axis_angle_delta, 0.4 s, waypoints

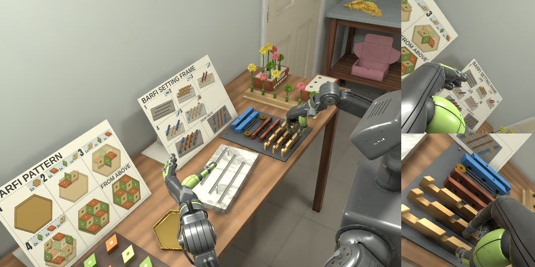R 358 -424 53, 0 -1 -100, 99 -14 0, 7, tips 15 31 124, 15 62 125, 6 44 74, -10 40 66, -22 39 60. L 482 130 293, 8 -99 11, -99 -7 9, 96, tips 15 12 123, 21 -106 124, 4 -106 125, -13 -107 122, -28 -104 102. Base. Camera 68 756 932, 42 -69 -59, -88 -48 -7

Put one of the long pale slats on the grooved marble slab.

right position: -0.1 0.0 -1.7; rotation: -0.53 -0.73 -0.43 0.1; gripper: 0.0; thumb: 0.0 0.7 0.0; index: 0.1 -0.9 0.0; middle: 0.0 0.0 0.0; little: 0.0 0.0 0.1
left position: 0.0 0.0 0.0; rotation: -0.95 -0.30 -0.01 0.1
